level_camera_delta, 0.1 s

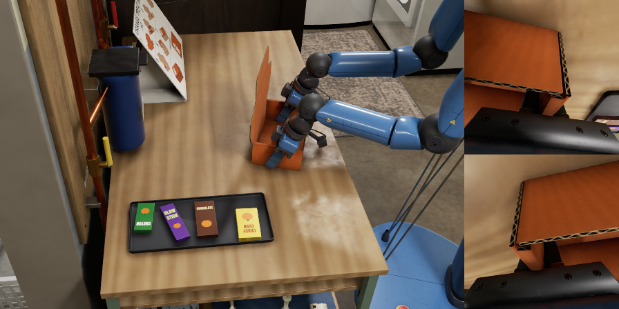R 170 1020 1393, -42 90 9, -21 0 -98, 14. L 128 1020 1178, -41 91 9, -21 1 -98, 14. Base. Camera 1822, 1 65 76, 100 -1 0

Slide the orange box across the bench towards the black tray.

R501502501500499502496 L499502502500500502498 B506516488
